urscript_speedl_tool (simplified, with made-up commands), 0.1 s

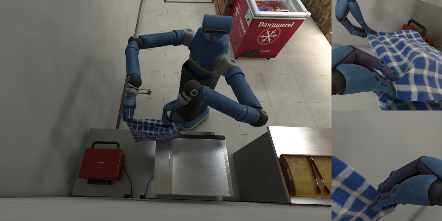R -204 827 384, -12 72 -68, -7 -69 -72, 2, tips 16 27 145, 22 45 143, 5 43 143, -11 42 138. L 31 826 376, -1 86 -50, 100 0 -3, 0, tips 11 -37 144, 25 -47 143, 3 -50 146, -11 -44 138. Camera 2267, 0 88 48, 100 0 0

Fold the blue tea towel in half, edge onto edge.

right: speedl(in_tool([-0.206, -0.023, 0.015, -0.17, -0.04, -0.01]), a=5)
right: rq_move(255)
right: set_thumb([0.000, 0.000, 0.000])
right: set_index([0.000, 0.000, 0.000])
right: set_middle([0.000, 0.000, 0.000])
right: set_ring([0.000, 0.000, 0.000])
left: speedl(in_tool([0.038, -0.203, -0.002, -0.02, -0.24, 0.02]), a=5)
left: rq_move(254)
left: set_thumb([0.000, 0.000, 0.000])
left: set_index([0.000, 0.000, 0.000])
left: set_middle([0.000, 0.000, 0.000])
left: set_ring([0.000, 0.000, 0.000])
